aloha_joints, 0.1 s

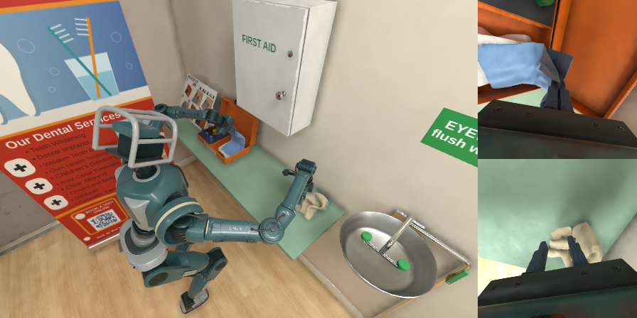R joints 80 41 -64 67 -105 106 -101, 569 -329 75, 0 0 -100, 84 55 0, 39. L joints 104 50 -97 104 64 -69 -29, 589 222 149, 67 0 -75, 75 0 67, 2. Torso joints 265. Base. Camera -4 -684 935, 41 60 -69, 81 -59 -4
[1.819, 0.871, -1.686, 1.821, 1.125, -1.196, -0.514, 0.02, 1.403, 0.722, -1.109, 1.176, -1.833, 1.842, -1.764, 0.36, 0.265, 0.000, 0.000, 0.000]

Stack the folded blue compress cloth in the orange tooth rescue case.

[1.820, 0.902, -1.684, 1.887, 1.103, -1.210, -0.478, 0.00, 1.403, 0.722, -1.109, 1.177, -1.833, 1.842, -1.764, 0.36, 0.265, 0.000, 0.000, 0.000]
